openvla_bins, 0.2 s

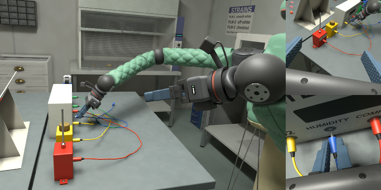R -317 101 1172, -65 76 5, -28 -29 92, 13. L 56 -1 546, -72 13 68, 68 -9 73, 110. Camera 512, 7 -96 -28

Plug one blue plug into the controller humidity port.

122 128 126 128 128 128 0 128 128 128 128 128 128 255
